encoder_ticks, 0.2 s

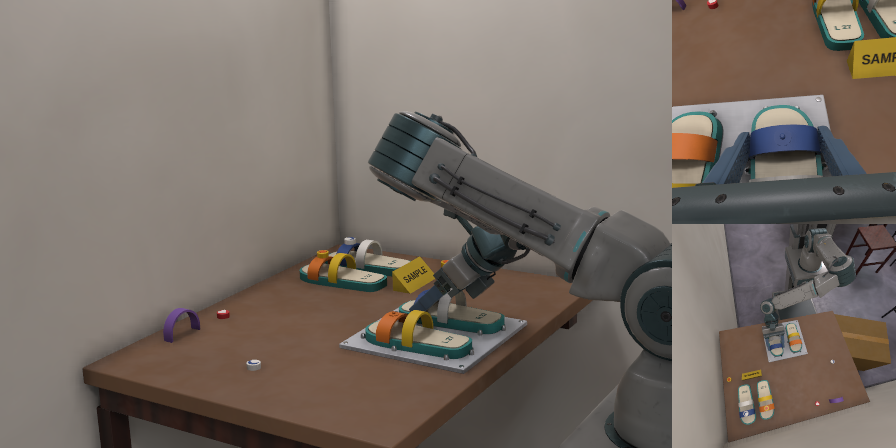R joints 1 69 -63 106 122 75 63, 577 -348 34, 72 1 -70, 1 -100 0, 70. Torso joints 484. Base. Camera -275 1163 665, 54 -79 -27, -83 -55 -5
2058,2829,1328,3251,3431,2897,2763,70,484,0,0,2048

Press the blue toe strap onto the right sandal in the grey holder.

2057,2825,1326,3251,3427,2895,2765,60,485,0,0,2048
